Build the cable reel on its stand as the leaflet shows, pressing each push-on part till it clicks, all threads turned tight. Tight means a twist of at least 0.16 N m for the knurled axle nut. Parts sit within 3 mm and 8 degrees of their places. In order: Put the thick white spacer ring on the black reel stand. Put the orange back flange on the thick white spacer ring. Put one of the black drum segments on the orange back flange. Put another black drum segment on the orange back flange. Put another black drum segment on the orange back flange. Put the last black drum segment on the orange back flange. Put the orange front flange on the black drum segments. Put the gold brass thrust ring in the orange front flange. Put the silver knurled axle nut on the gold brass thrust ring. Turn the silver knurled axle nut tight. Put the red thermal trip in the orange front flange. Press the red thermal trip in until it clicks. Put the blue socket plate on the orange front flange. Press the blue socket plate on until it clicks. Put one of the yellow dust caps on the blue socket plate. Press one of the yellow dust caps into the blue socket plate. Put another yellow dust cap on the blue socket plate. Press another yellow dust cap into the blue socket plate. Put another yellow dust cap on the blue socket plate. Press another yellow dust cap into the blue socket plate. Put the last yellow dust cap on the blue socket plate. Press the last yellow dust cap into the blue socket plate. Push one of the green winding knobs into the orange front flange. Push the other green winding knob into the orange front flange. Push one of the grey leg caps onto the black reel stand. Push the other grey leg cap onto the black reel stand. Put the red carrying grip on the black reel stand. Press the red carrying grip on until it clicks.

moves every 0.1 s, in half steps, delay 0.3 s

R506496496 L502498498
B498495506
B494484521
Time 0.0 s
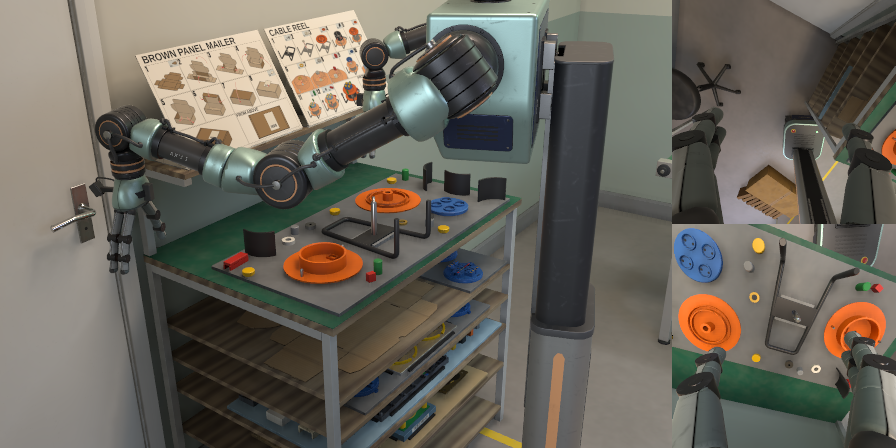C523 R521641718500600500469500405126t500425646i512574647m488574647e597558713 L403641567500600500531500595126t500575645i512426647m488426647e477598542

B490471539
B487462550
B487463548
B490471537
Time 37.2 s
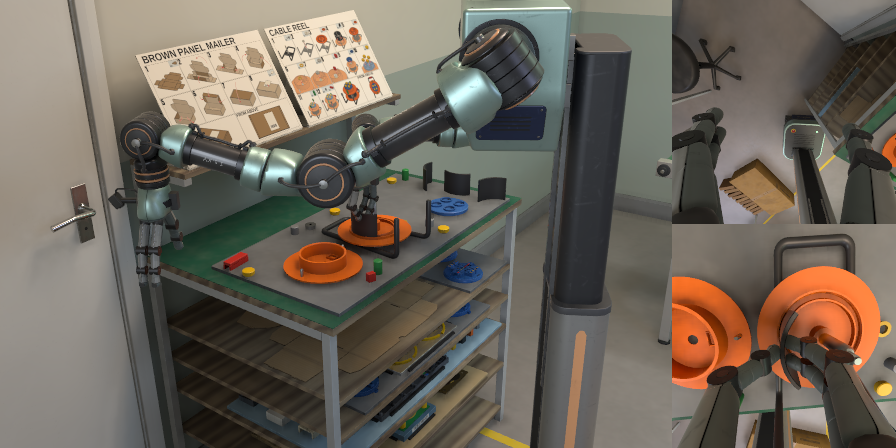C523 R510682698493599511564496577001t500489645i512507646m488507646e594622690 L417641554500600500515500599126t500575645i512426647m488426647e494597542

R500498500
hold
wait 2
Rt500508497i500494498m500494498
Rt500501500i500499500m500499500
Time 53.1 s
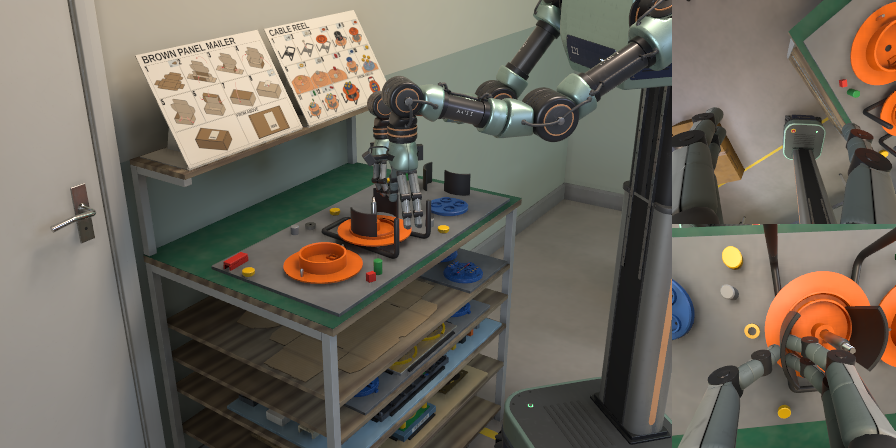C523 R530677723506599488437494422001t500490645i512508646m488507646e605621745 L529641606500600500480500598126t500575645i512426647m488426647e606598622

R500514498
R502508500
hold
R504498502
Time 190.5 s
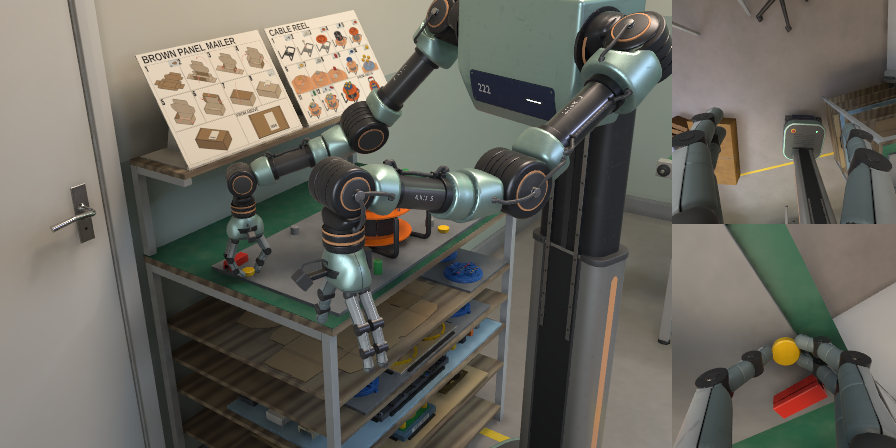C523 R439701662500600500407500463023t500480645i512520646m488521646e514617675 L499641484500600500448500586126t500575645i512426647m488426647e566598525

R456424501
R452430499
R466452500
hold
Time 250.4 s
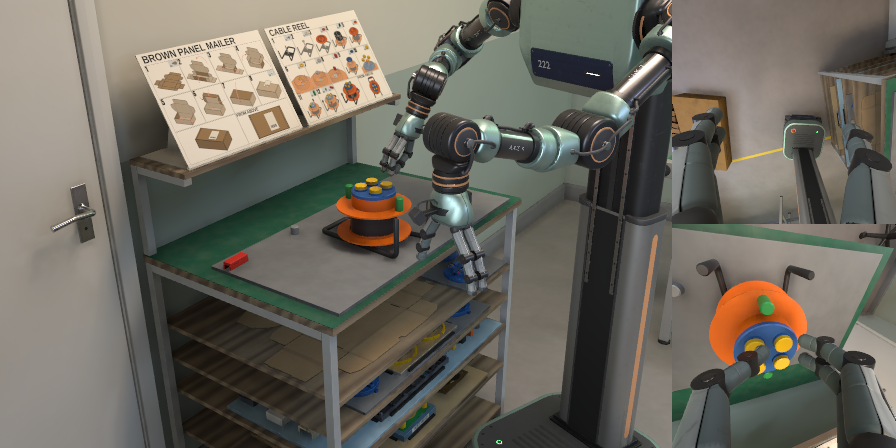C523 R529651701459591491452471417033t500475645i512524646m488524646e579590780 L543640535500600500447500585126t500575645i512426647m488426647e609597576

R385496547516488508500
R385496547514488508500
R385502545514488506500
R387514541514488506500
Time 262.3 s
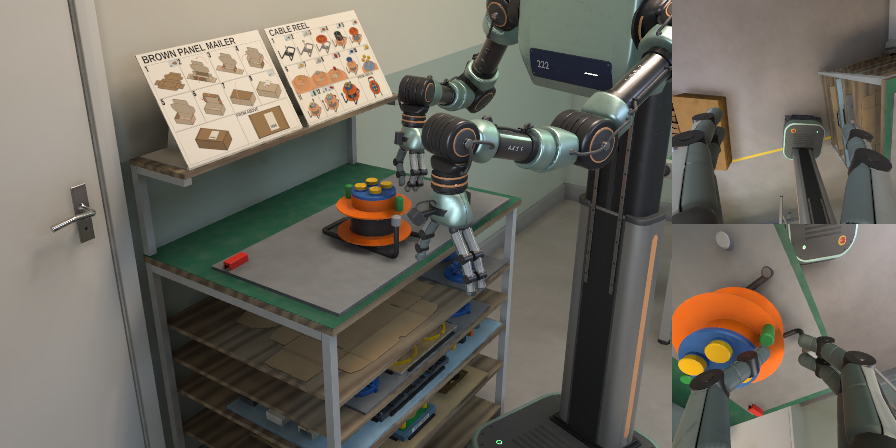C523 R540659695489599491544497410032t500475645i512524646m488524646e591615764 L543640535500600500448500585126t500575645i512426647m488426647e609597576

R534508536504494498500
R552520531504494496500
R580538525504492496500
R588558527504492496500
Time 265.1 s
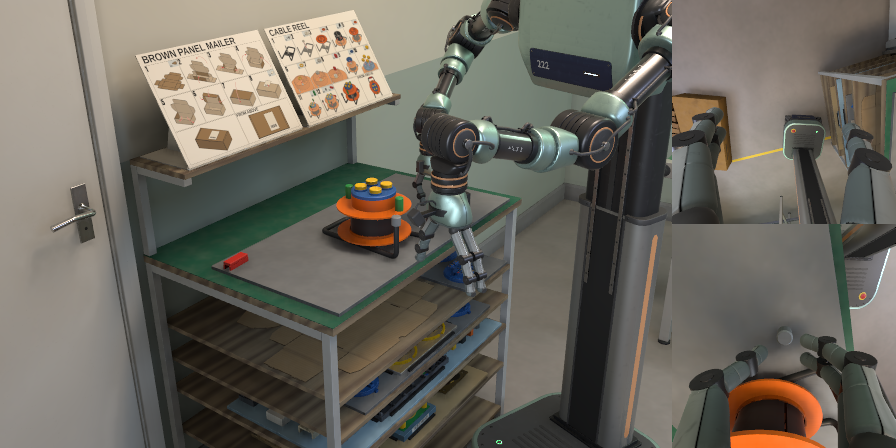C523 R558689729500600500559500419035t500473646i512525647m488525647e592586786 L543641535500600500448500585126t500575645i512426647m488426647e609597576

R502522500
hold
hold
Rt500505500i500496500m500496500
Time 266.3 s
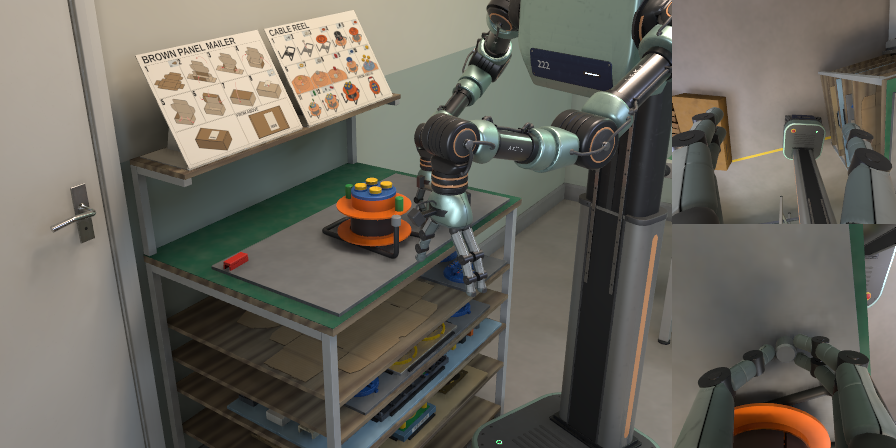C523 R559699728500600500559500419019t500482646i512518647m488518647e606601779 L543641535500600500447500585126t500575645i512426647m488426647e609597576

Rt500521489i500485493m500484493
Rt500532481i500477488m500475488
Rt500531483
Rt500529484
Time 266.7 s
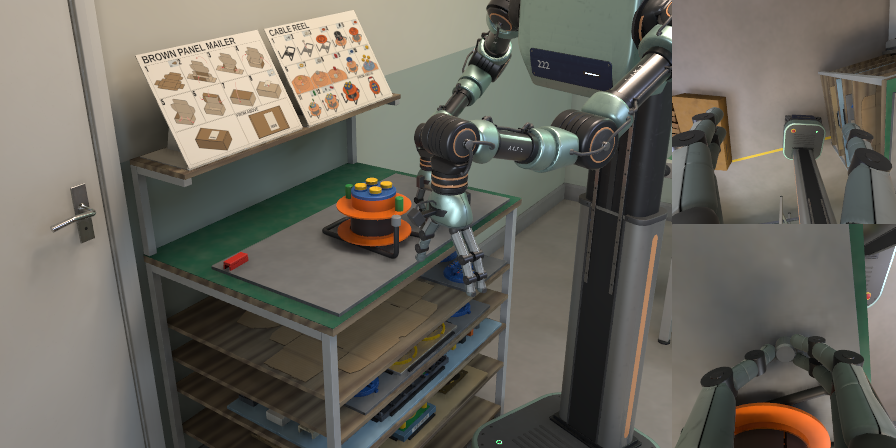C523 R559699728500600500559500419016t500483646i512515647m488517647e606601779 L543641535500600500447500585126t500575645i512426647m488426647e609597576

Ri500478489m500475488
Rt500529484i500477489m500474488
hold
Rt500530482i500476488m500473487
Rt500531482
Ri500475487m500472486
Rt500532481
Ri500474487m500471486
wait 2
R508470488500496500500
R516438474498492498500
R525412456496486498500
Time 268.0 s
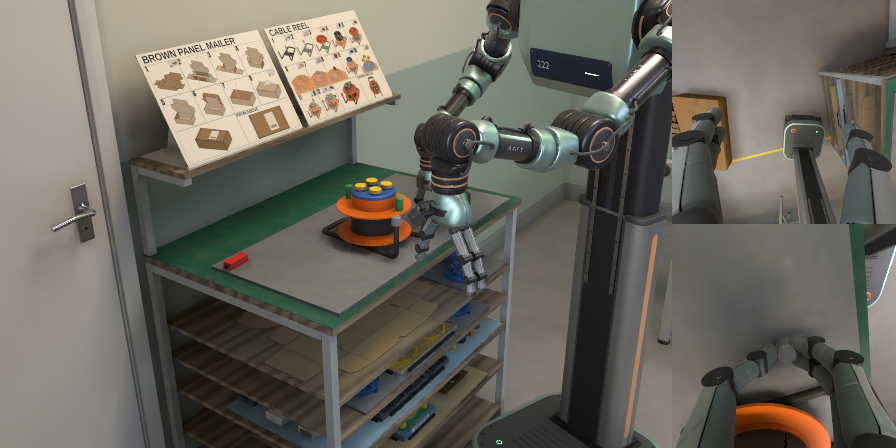C523 R559699728500600500559500419012t500486644i512514646m488516646e606601779 L543641535500600500447500585126t500575645i512426647m488426647e609597576

R525402444496484496500
R503396440496482496500
R479396442494482494500
R465410450494482494500
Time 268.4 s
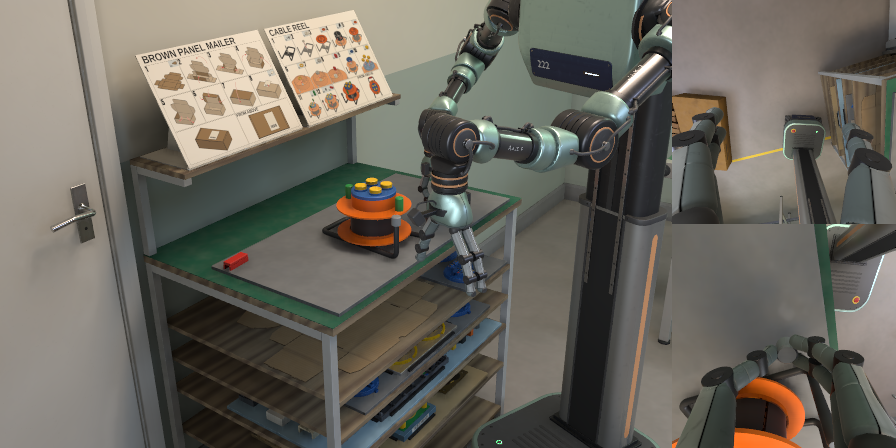C523 R562686722501600498565498424012t500486644i512514646m488516646e600593783 L543641535500600500447500585126t500575645i512426647m488426647e609597576

R463430458496484496500
R474470470498490498500
R492504478498494498500
R504522484498496500500
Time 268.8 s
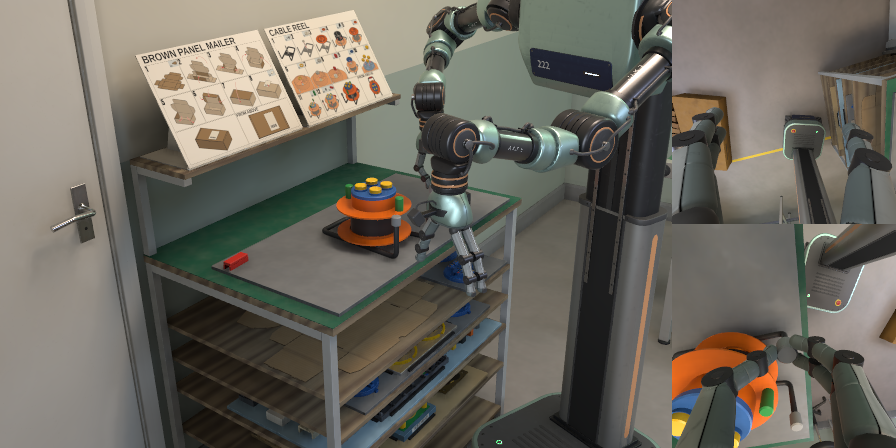C523 R557666710505600495574493433012t500486644i512514646m488516646e577579784 L542641535500600500447500585126t500575645i512426647m488426647e609597576

R506516490
R502506496500500500500
hold
hold
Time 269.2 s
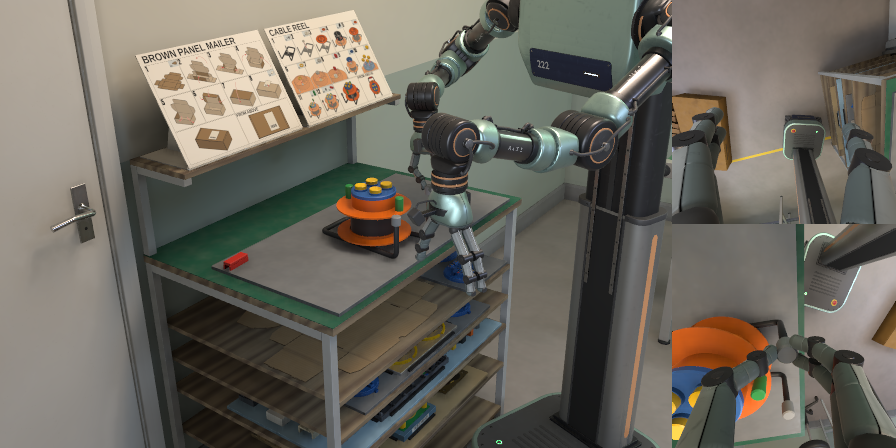C523 R555667706506600494577491437012t500486644i512514646m488516646e587596779 L543640535500600500448500585126t500575645i512426647m488426647e609598576

hold
hold
R506498500
R504498500
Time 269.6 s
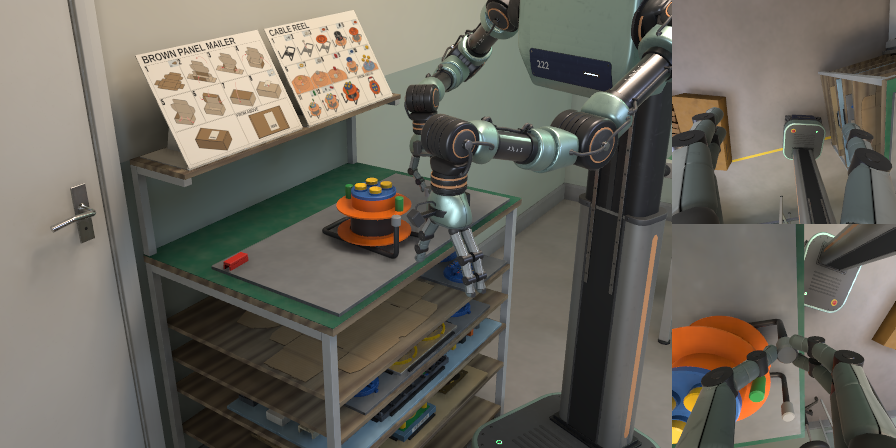C523 R554667705507600494577491436012t500486644i512514646m488516646e589600778 L542641535500600500447500585126t500575645i512426647m488426647e609597576

hold
R500508502502500502500m500471485
R500520504504500504500
R502524502
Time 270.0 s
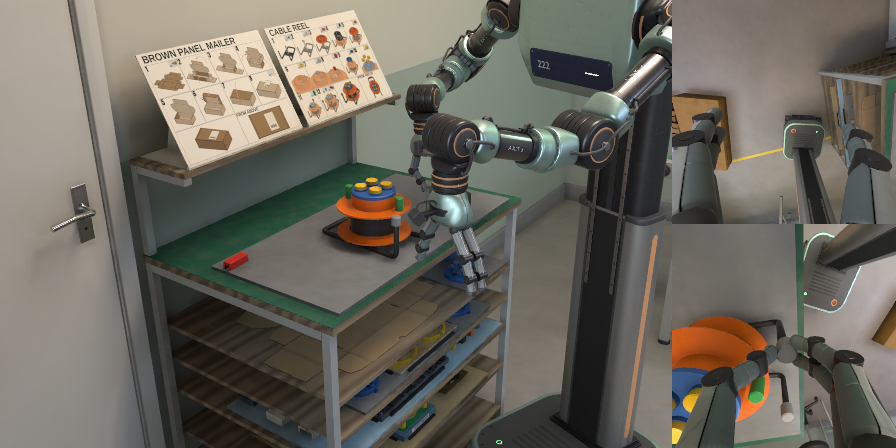C523 R555667705506600494577491437012t500486644i512514646m488516646e590600778 L543641535500600500447500585126t500575645i512426647m488426647e609597576

R504520502
R504520500
R502520500
R502514500
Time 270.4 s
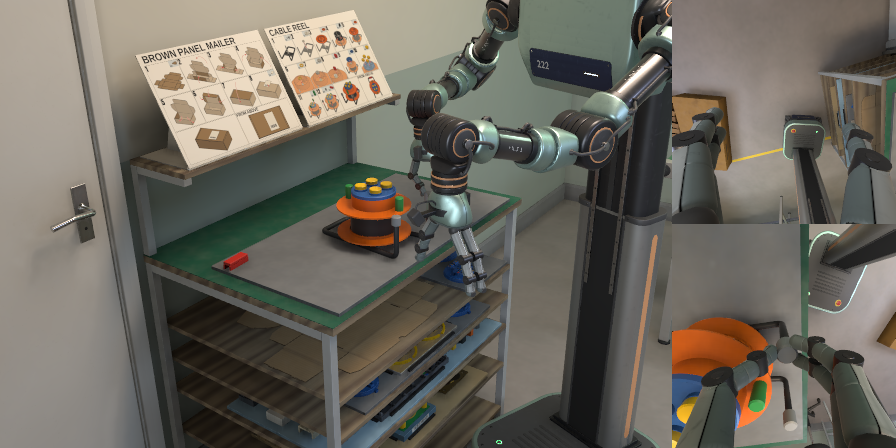C523 R554671706505600496577494436012t500486644i512514646m488516646e595605775 L543641535500600500447500585126t500575645i512426647m488426647e609597576

hold
R504502502
hold
hold
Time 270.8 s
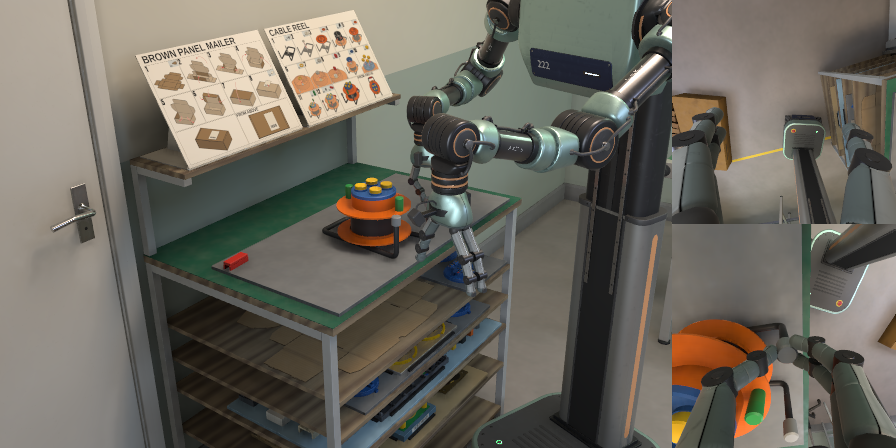C523 R554675706505600496577494436012t500486644i512514646m488516646e599609772 L543641535500600500447500585126t500575645i512426647m488426647e609597576

R502512502
R502524502
R502532502
R502540502t500533480m500473487
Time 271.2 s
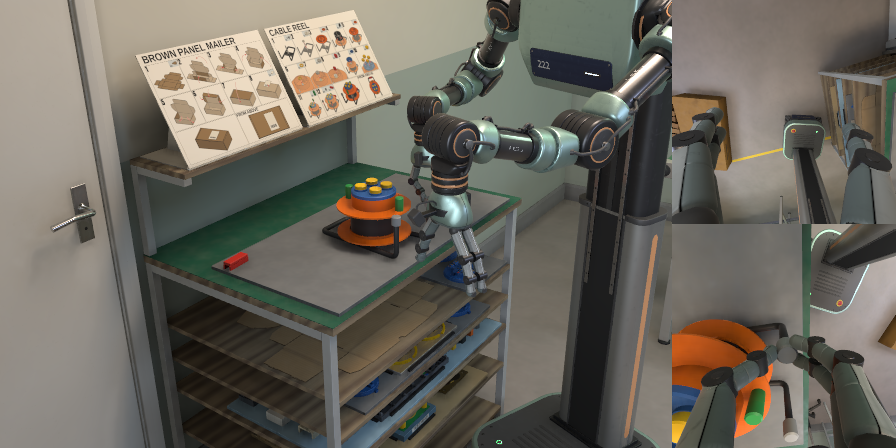C523 R555675706505600496577494437012t500486644i512514646m488516646e599609772 L543641535500600500447500585126t500575645i512426647m488426647e609597576

R502538502
hold
hold
R502528504
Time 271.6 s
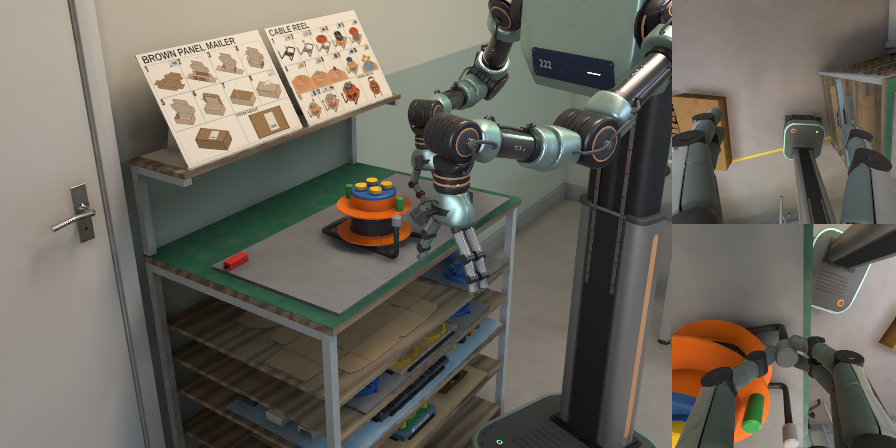C523 R555678705504600496577494437011t500486644i512513645m488514645e602612769 L543640535500600500448500585126t500575645i512426647m488426647e609597576

hold
hold
R502530504
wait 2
R502514502
R502500502t500525487i500481492m500480492
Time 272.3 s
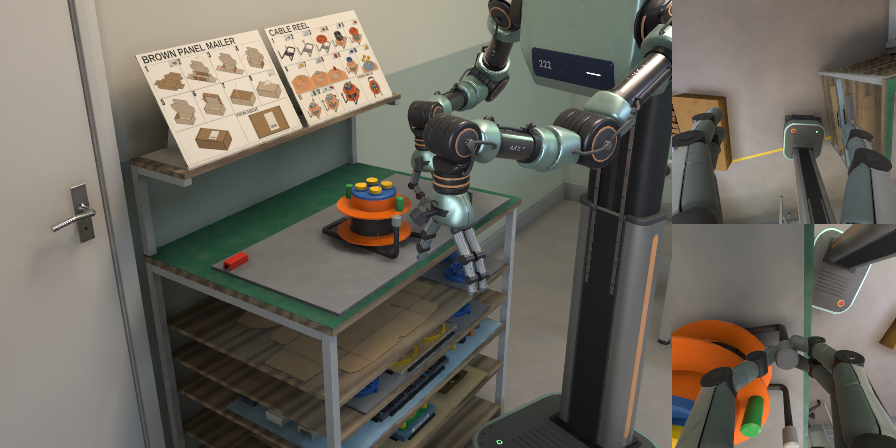C523 R555678705504600496577494437011t500486643i512513645m488514644e602612769 L543641535500600500448500585126t500575645i512426647m488426647e609597576

R502500502t500509497i500493498m500493498
Rt500499500i500500499m500500499
Rt500498500i500501500m500501500
R504502502500500500500t500497500i500502500m500502500
Rt500497500i500503500m500503500
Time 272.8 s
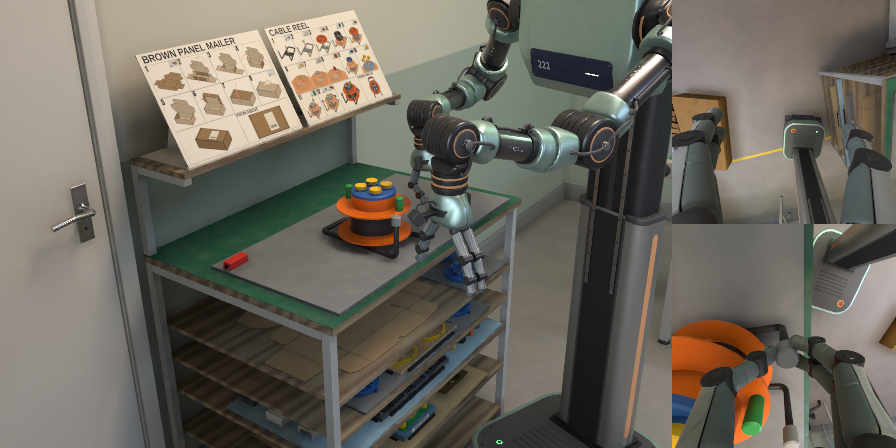C523 R554677705505600496577494437012t500486644i512514645m488515645e601612770 L543641535500600500447500585126t500575645i512426647m488426647e609597576

hold
hold
hold
hold
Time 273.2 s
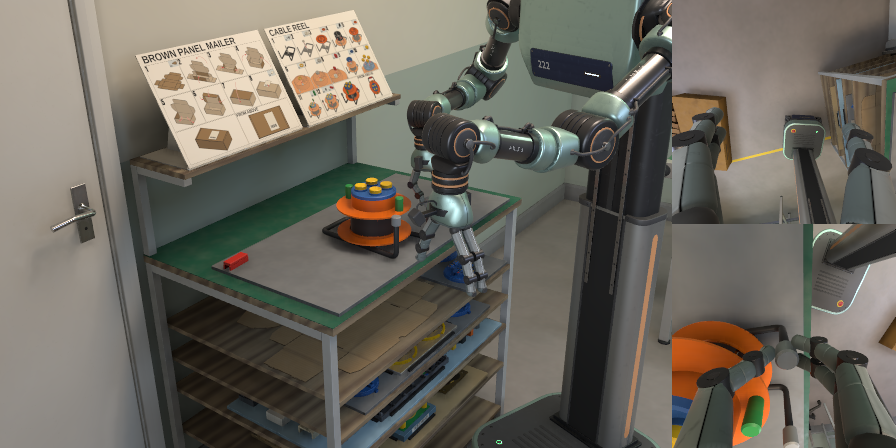C523 R555678706505600496577494437018t500482644i512517645m488518645e601612770 L543640535500600500447500585126t500575645i512426647m488426647e609597576

R502494500
R502472500
R500446500
R500430502t500498501i500502501m500501501
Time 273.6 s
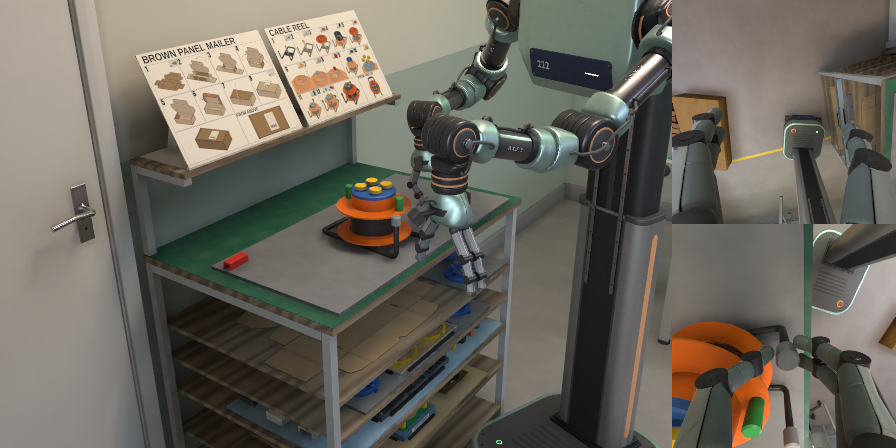C523 R555678706505600496577494437021t500481644i512518645m488519645e602611770 L543640535500600500447500585126t500575645i512426647m488426647e609597576

R502430502t500497501i500503501m500502501
R504454500t500497501i500504501m500502501
Rt500497501m500502501
R504496500
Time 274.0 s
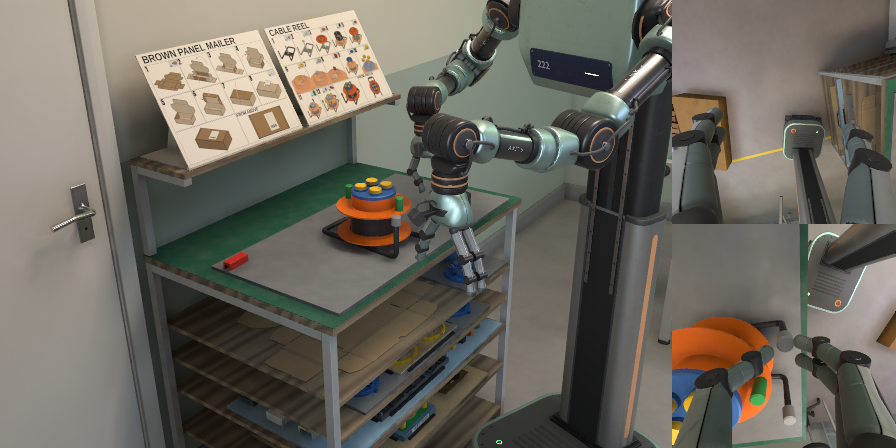C523 R554666706505600496577494437023t500480644i512519646m488520646e592603776 L543641535500600500448500585126t500575645i512426647m488426647e609597576

hold
Rm500501500
hold
B503502498
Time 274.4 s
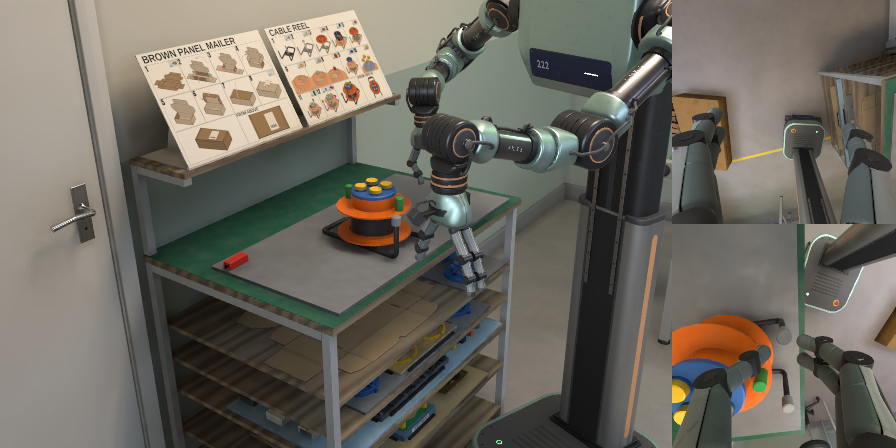C523 R555663706505600496577494437028t500477646i512522646m488522647e584594780 L543641535500600500448500585126t500575645i512426647m488426647e609597576

B509506494
B517512489
B523516485
B530520481
B536524477
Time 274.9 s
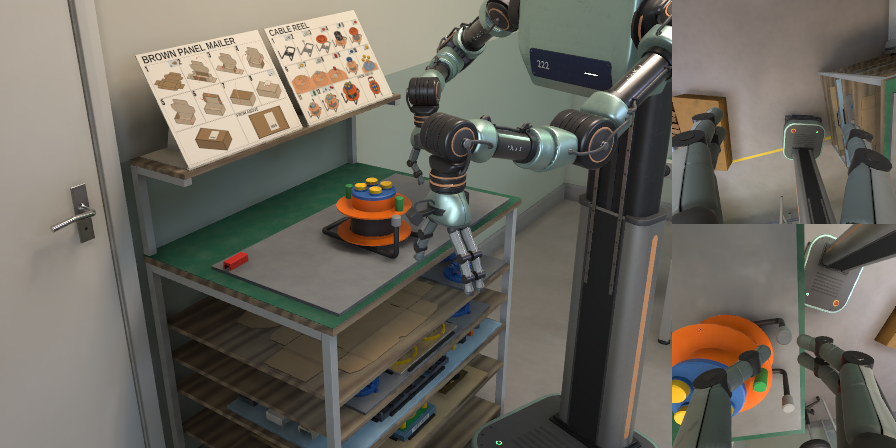C523 R554663706505600496577494436029t500477646i512522646m488523647e584594779 L541640535500600500448500585126t500575645i512426647m488426647e608597575

B541528473
B545530470
B550533467
B554536465
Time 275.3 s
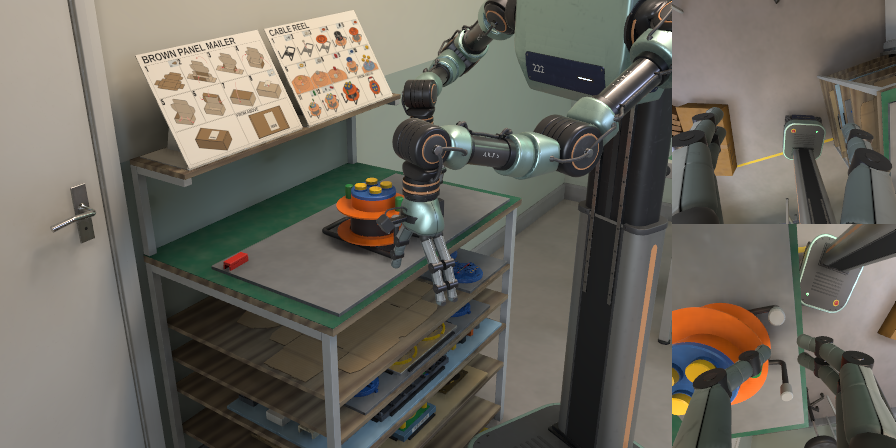C523 R550663697505600496573494432029t500477646i512522646m488523647e584594769 L528640527500600500453500588126t500575645i512426647m488426647e597597564

B556537463
B560539461
B562540460
B561540460
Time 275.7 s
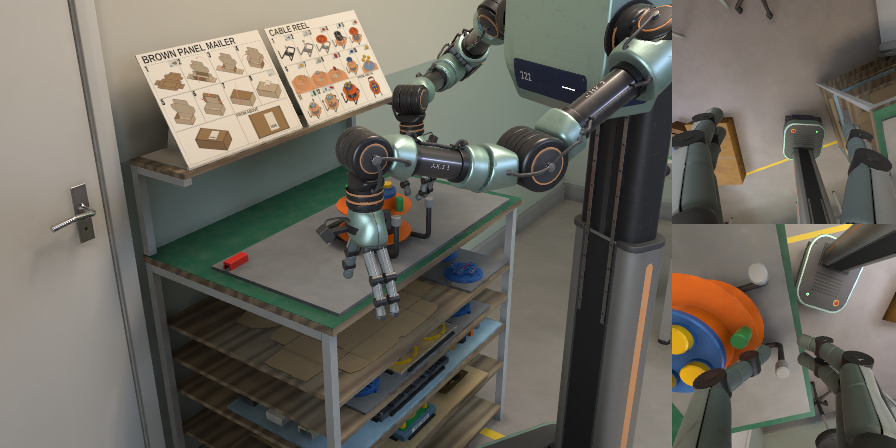C523 R542663684504600495566494425029t500477646i512522646m488523647e583594753 L504640518500600500461500592126t500575645i512426647m488426647e576597547

B560539461
B560539461
B560539461
B556536463
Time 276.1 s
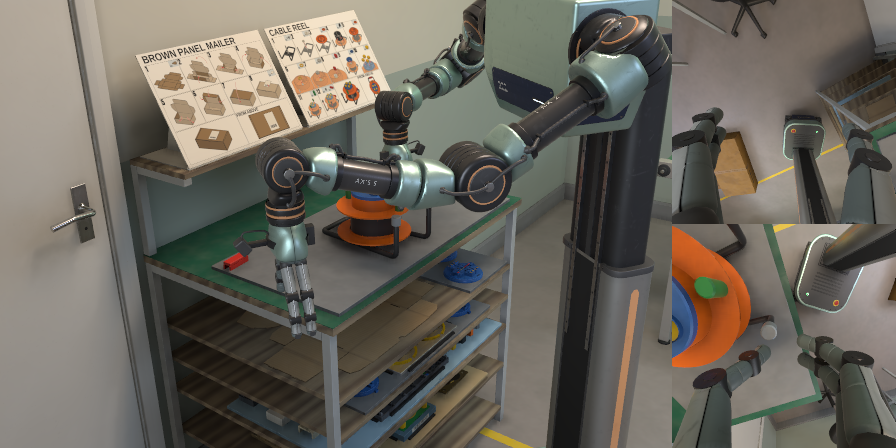C523 R531663669504600495557494418029t500477646i512522646m488523647e579594733 L473641508500600500472500596126t500575645i512426647m488426647e549597530

B553535465
B549533468
B544530471
R506498502 B540527474
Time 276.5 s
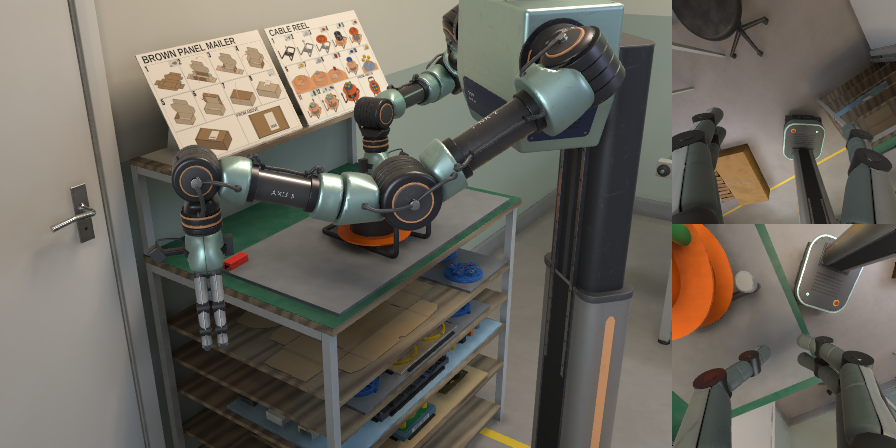C523 R518663656503600495548494412029t500477646i512522646m488523647e573594714 L443641503500600500483500599126t500575645i512426647m488426647e520597516

B533522478
B528519482
B521515486
B514510490
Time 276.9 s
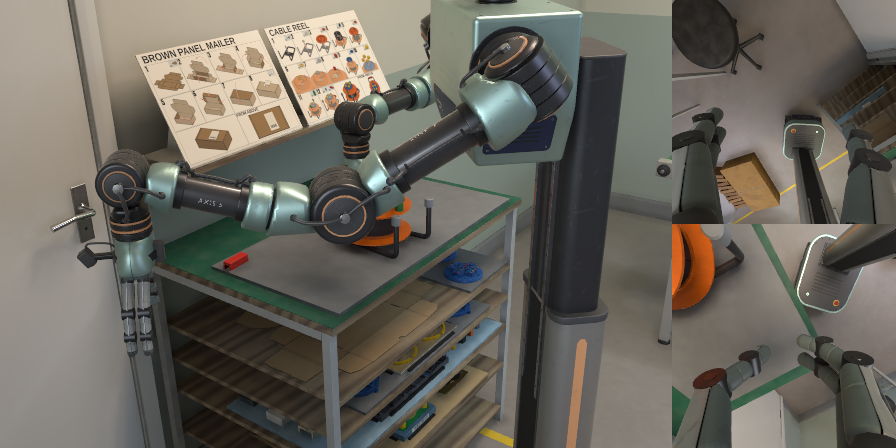C523 R507663647503600495540494408029t500477646i512522646m488523647e567594700 L419641500500600500492500600126t500575645i512426647m488426647e497597507

B507505494
hold
hold
hold
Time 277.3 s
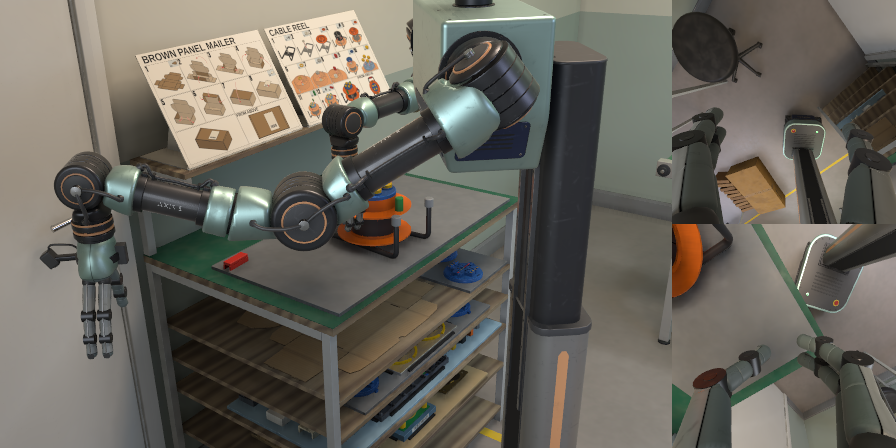C523 R501663643503600494536494407029t500477646i512522646m488523647e564594693 L406641500500600500496500600126t500575645i512426647m488426647e485598503

hold
hold
hold
hold
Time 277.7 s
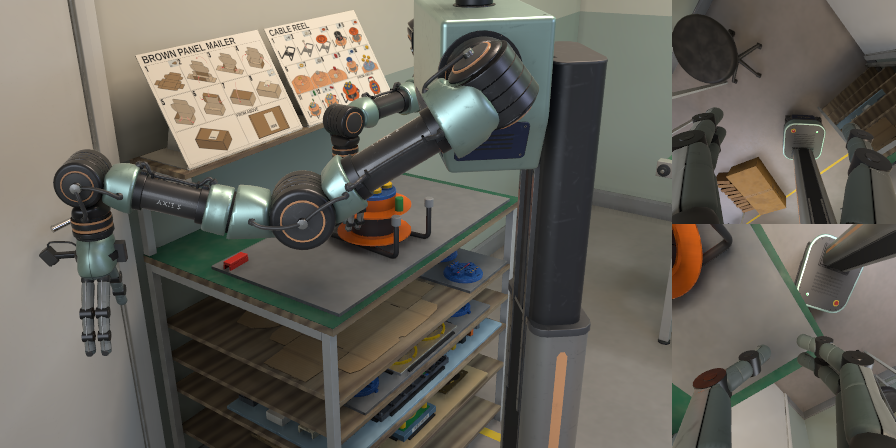C523 R502663643502600494535494407029t500477646i512522646m488523647e564594693 L407640501500600500497500600126t500575645i512426647m488426647e485598503

hold
hold
R470510516500512500500t500496500i500505500m500504500
R432522533502526500500t500487500i500513500m500512500
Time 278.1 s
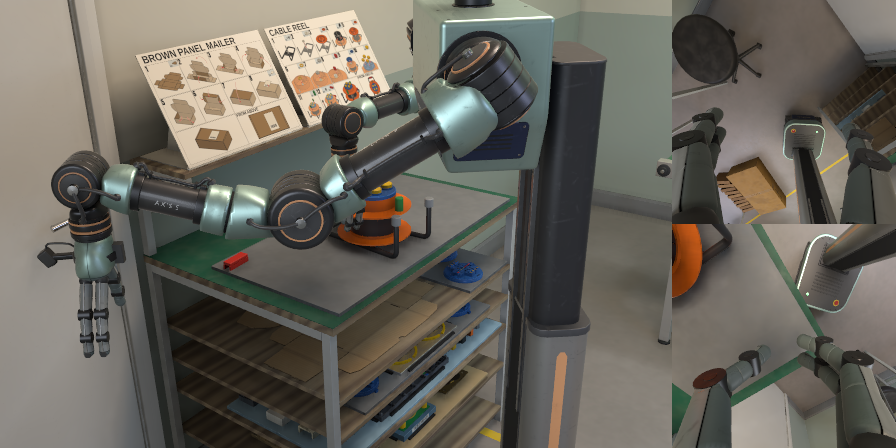C523 R501663643502600494535494407029t500477646i512522646m488523647e564594693 L406641501500600500497500600126t500575645i512426647m488426647e484597503

R405530543502536502500t500480500i500520500m500520500
R399532545504538502500t500478500i500522500m500522500
R399534547504538500500
R399532547504538500500
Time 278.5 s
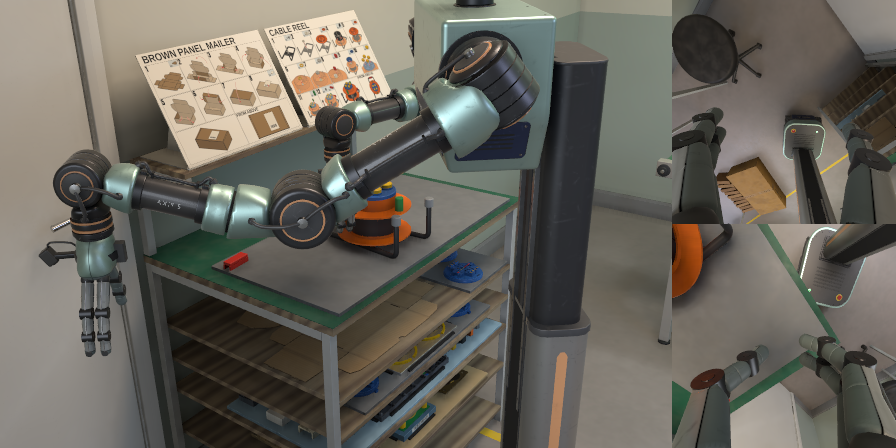C523 R495665646502600494527494404038t500472646i512527646m488527647e563602688 L406640501500600500497500600126t500575645i512426647m488426647e484597503

R397532549504540502500
R401532547504538502500
R399534547504538502500
R397532549506540502500
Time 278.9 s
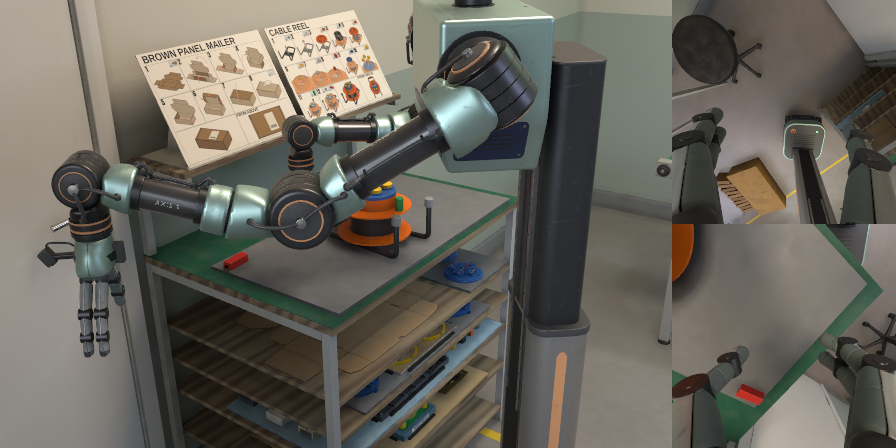C523 R473673656501600495499495400079t500451646i512547646m488547647e550617675 L406641501500600500497500600126t500575645i512426647m488426647e484597503

R401530547506538500500
R401530547504538500500
R411528543504534502500
R423524539506530502500
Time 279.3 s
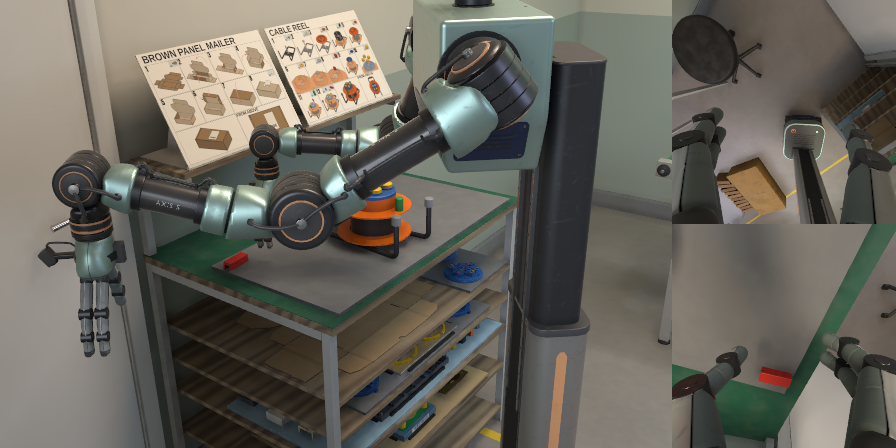C523 R451680666500600497472497404081t500450646i512548646m488548647e531622664 L406641501500600500497500600126t500575645i512426647m488426647e484597503

R448516527504522502500
R476506514
hold
hold
